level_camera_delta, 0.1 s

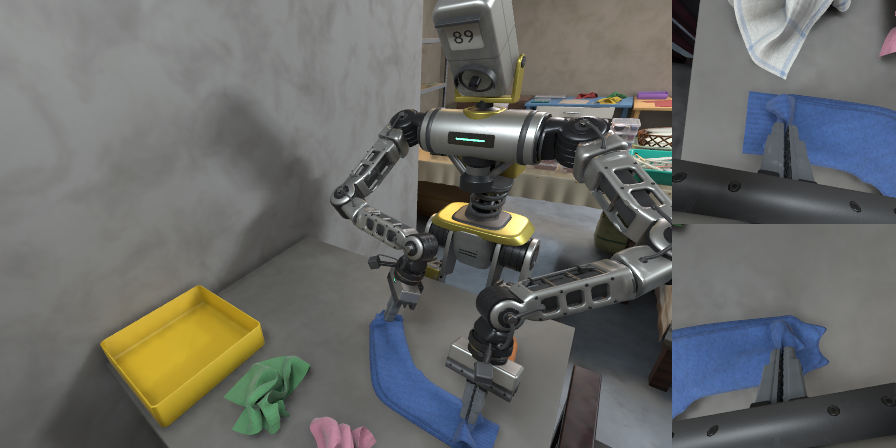R 85 592 630, -34 94 -1, -3 -1 100, 3. L 192 592 369, -24 94 -25, -73 0 69, 4. Base. Camera 637, -4 45 89, 100 8 0

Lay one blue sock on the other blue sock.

R500499500499500499540 L501499500500500500540 B500500500
